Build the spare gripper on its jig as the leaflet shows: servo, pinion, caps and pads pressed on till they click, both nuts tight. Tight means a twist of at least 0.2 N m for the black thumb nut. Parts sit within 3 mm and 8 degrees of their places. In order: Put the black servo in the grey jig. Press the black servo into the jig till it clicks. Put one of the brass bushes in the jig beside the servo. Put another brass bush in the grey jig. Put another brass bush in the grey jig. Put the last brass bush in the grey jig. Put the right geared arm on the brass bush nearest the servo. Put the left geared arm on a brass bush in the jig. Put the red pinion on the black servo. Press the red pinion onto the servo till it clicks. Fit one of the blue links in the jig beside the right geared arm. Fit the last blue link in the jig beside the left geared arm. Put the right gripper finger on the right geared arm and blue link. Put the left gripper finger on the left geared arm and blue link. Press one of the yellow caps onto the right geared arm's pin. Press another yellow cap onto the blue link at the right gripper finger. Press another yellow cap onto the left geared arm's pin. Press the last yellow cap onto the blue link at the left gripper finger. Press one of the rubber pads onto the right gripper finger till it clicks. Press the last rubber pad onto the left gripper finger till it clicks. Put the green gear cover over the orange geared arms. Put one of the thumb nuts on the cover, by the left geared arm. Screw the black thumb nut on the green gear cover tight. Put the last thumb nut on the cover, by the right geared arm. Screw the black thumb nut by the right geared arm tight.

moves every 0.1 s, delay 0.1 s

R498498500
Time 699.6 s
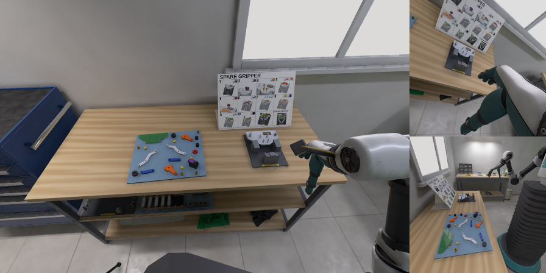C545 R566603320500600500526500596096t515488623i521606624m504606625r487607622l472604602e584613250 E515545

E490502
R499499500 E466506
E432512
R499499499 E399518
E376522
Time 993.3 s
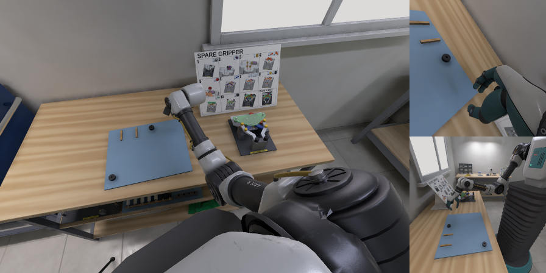C553 R465650389501600501435500576034t515523624i523572625m506572626r490540566l479539559e509615298 E469553

R444510498500490501500
R446510498500491501500
R454509498500492500500
R463506498501494500500
R480502499501497501500
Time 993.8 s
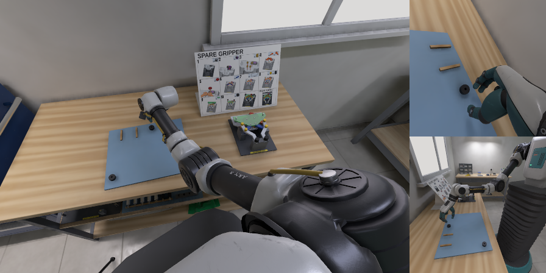C553 R438656388500600500423501564035t515522624i523572625m506572626r490541566l479539560e492604303 E469553

R493500498
hold
R501498498500500500500
R500498499
hold
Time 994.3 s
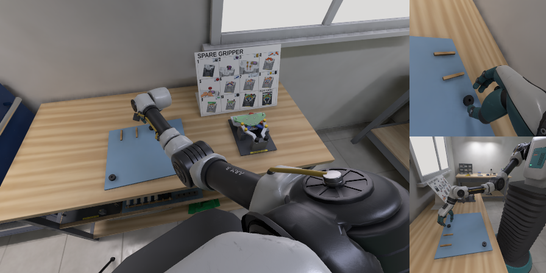C553 R433657388500600500421500561035t515522624i523572625m506572626r490541566l479539560e489600305 E469553

hold
R500504498
R500510498
R500513498
R500509499
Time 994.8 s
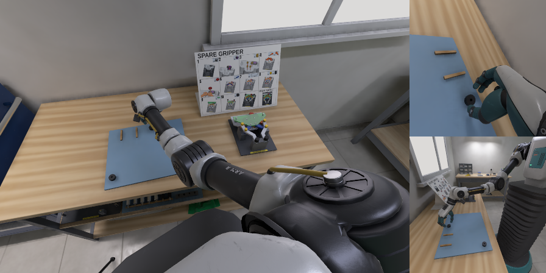C553 R433660388500600500421500561035t515522624i523572625m506572626r490541566l479539560e489600305 E469553

R500506499
R500503499t500504500i500497500m500494499
R500501498
R500500498i500497501m500495500
Rt500503500i500497500m500496500
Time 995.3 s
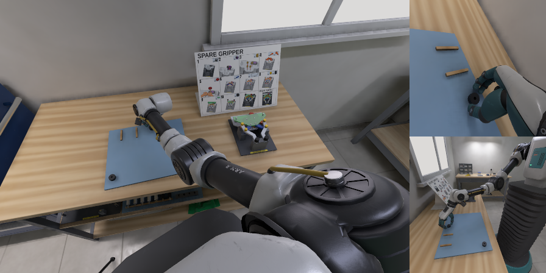C553 R433663388500600500421500561029t515525624i523570625m506568625r490541566l479539560e489599306 E469553

R499499499i500496500m500496500
Rt500503500i500495500m500495500
Rt499503500i500496500m500495500
Rt499499500i500495500m500501500
R500498498i500495500
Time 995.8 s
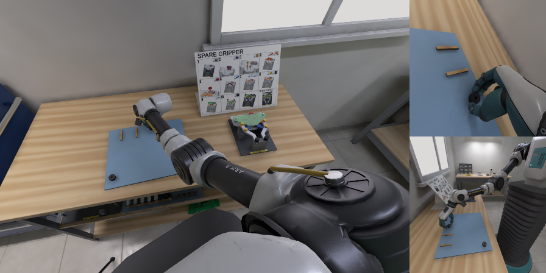C553 R433663388500600500421500561021t515527624i523564625m506563626r490541566l479539560e489599306 E469553

R500495498t500499500i500495500
R500490498t501504499i500499499m500497499
R500486499t501511498i500498499m500494499r500500498l500500498
R500486499r500500497l501500497
R500490499i499496499m500496499
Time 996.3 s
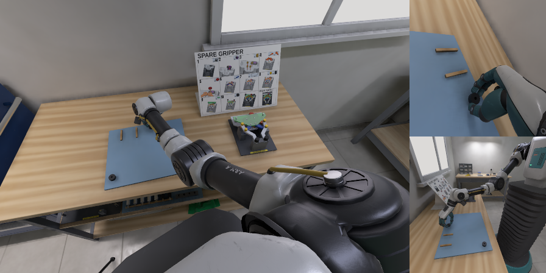C553 R433660388500600500421500561020t515527624i524562625m506562625r490541566l479539559e489600305 E469553

Rt501510497i499494498m500495497r500500497l501501497
R500498498t501512497i499493498m500493497r500500497
Rm500494497l500500498
Ri499494498r500500497l500500498
R506496499500498500500l500500498
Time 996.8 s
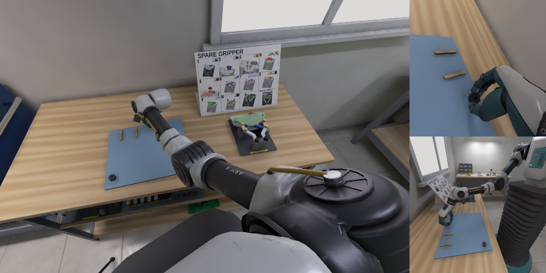C553 R433658388500600500421500561018t515528624i524561625m506562625r490540561l479540555e489600305 E469553

R518493500500495500500
R534489501500492500500r500501498l500501498
R545487501500489500500t501513497
R552485501500488500500r499501498
R553485501500487500500t501515496i498493498m500493498r499501499l500501499
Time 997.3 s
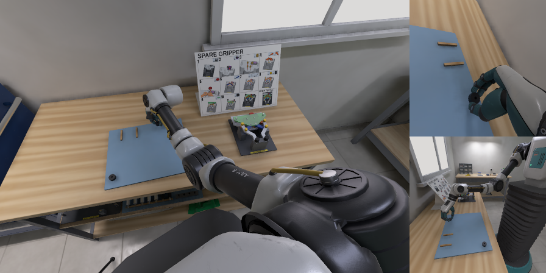C553 R445655389500600500415500553018t515528624i524561625m506562625r490541558l479541552e498606305 E469553

R554485501500487500500t502517495i498492497m500492497
R554486501500487500500r500501499
R554487501500487500500r500501499
R554488501500486500500r500501499
R554488501500486500500
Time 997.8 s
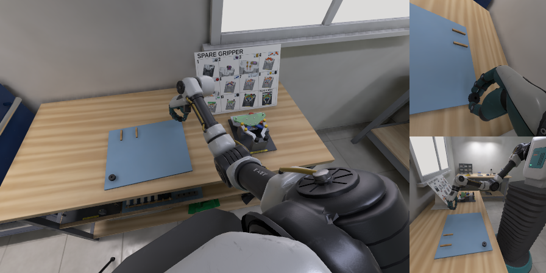C553 R474648390500600501405499531018t515529624i523561625m507562625r490542556l478542551e524611310 E469553

R555489501499487500500
R555490501499487500500
R554491501500487500500
R555492501500487500500
R555492501500487500500t501514496i499493498m499493497
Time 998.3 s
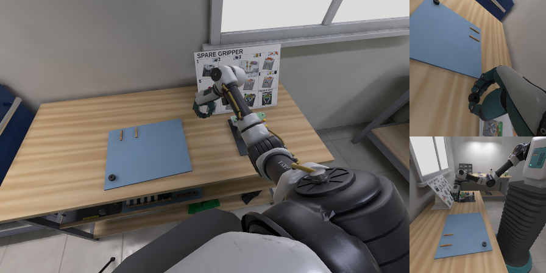C553 R499644390499600501401499510018t515529624i523561625m507562625r490543556l478542551e542606314 E469553

R554492501500487500500t501516495m499492496
R554494501500487500500t501512497i499495499m500494498
R549498501500488500500
R540504500500490500500i499494498
R525506499500494500500
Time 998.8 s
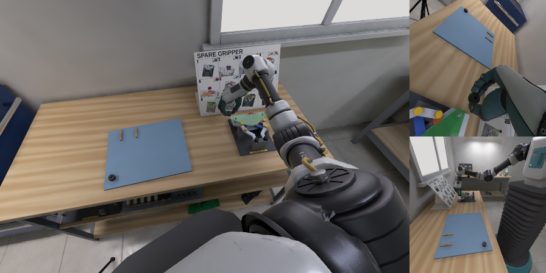C553 R526642391499600502401499488018t515529624i524562625m506562625r490543556l478542551e557596318 E469553

R511503499500497499500
R502500498500499499500
hold
hold
hold
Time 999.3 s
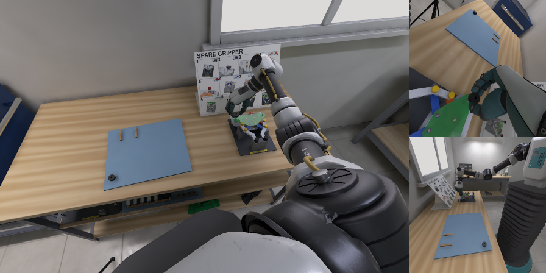C553 R532644391499600501402499482018t515528624i524561625m507562625r490543556l478542551e558594319 E469553

hold
R500498498
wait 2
R501498498501500501500
R501500497503500502500
R501501496504500502500
R500502497
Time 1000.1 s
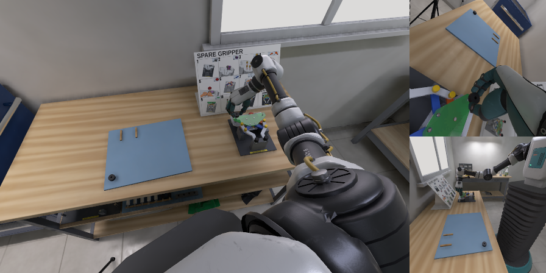C553 R533645391498600503402499482018t515528624i524561625m507562625r490543556l478542551e560595318 E469553

R500503498
R499503499
R499502499
hold
R500499498m499493497
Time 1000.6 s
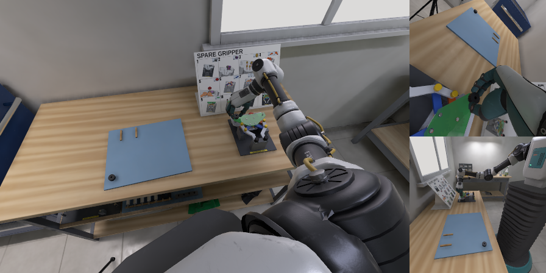C553 R533647391497600505402498482018t515528624i524561625m507562625r490543556l478542551e561596317 E469553

Rt501513496m499492496
Rt501511497m499493497
R500499499500503499500t501514496i499493498m500492496
R500499499499515499500t501512497i499494498m500493497
R500499499498528499500t501514496i499493498
R500499498498538500500t501516495m500492496
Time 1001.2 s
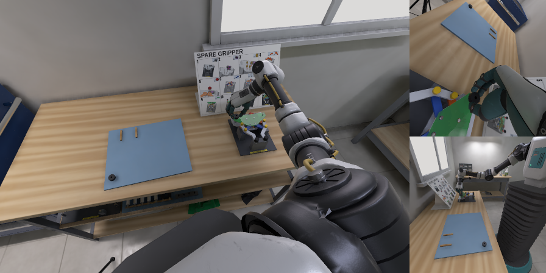C553 R533647391499600504400499494018t515529624i524561625m506562625r490543556l478542551e563596316 E469553

R500499498498543500500t501517495i498492498m500491496
R500499498498545500500
R500499499499544500500t503516496m499490496
R500499499499543500500
R500499499499544501500
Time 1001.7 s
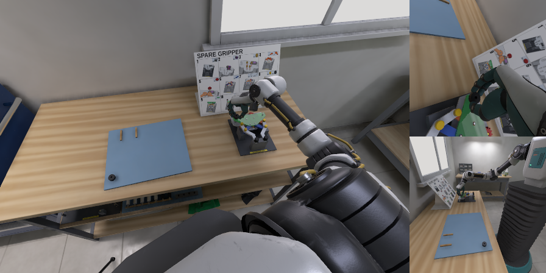C553 R533647391501600501422500563018t515529624i524562626m506562625r490543556l478542551e577599302 E469553

R500499499499545500500
R500499498500547500500
R500499498500550499500
R500499498500554499500
R500499499500559499500t501515495i499490496
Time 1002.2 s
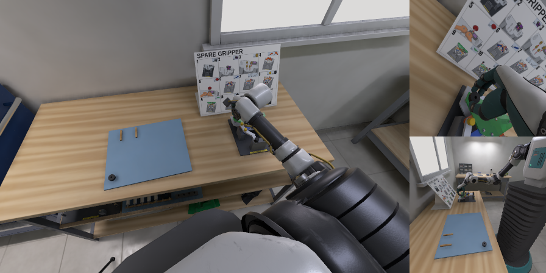C553 R533647391499600500501500600017t516530624i524562626m506562625r490543556l478542551e564613294 E469553

R500499498500562499500
R500499498499563499500
R499499498499564499500
R499499498499563499500
R499498498499563499500
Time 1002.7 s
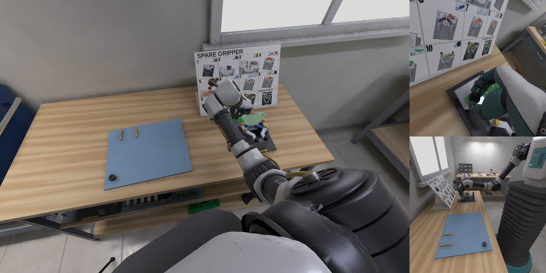C553 R533647391499600500584501555017t516529624i524561625m506561624r490543556l478542551e538618300 E469553

R499498498499557499500t500508498i499496499m500496498
R499498498499548499500t501500500i500501500m500500501
R499497497t500498500i500502500m500502500
R499496497500495499500t501496500i500504500m500504500
R500496498500468500500t500495500i500506500m500506499r500499502l500499501
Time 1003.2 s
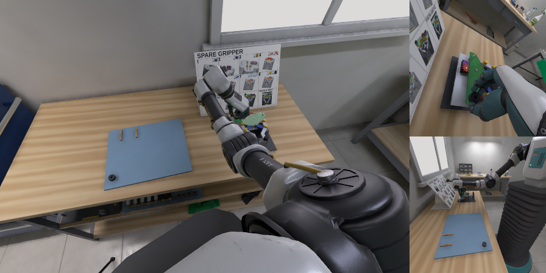C553 R533647391500600500599500485021t516527624i525564625m506564625r490543556l478542551e522605315 E469553

R500496498500451500500t500497500i499506500m500506500r500497503l501497503
R501496499500442500500r500498506l501498505
R500498499501440500500r500499504
R500498499501439500500r500500503l500500502
R500498499501439500500r500500502l500500502
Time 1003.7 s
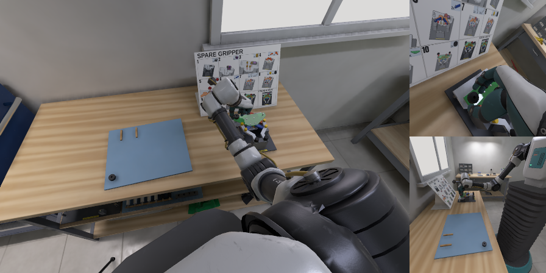C553 R533646391500600500573500568031t516524624i524570625m506570625r490540561l479539556e536617301 E469553

R499498499500439501500t499500500r500500502
R499498499500439501500r500500502
R499498499500442501500r500500502l500500502
R499498499500447501500r500500502
R499497500500450502500r500500502
